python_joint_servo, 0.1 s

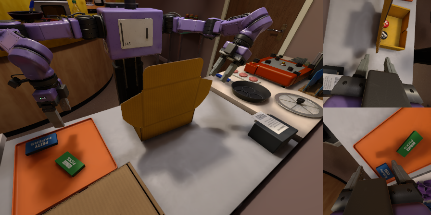R joints 91 80 89 101 -55 -109 -18, 474 -431 113, 0 1 -100, 96 -27 0, 81. L joints 91 31 104 58 -34 -108 -25, 633 141 222, -3 -51 -86, -100 0 3, 45. Torso joints 706. Base. Camera 981 -323 467, -68 40 -62, 49 87 4
right.servo_j([1.587, 1.392, 1.553, 1.762, -0.953, -1.899, -0.321])
right.gripper.move(0.081)
left.servo_j([1.589, 0.536, 1.808, 1.017, -0.595, -1.889, -0.436])
left.gripper.move(0.045)
torso.move(0.706)
base.move(0.000, 0.000, 0.000)

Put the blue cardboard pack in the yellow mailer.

right.servo_j([1.575, 1.429, 1.552, 1.667, -0.971, -1.882, -0.672])
left.servo_j([1.590, 0.535, 1.808, 1.016, -0.594, -1.890, -0.437])
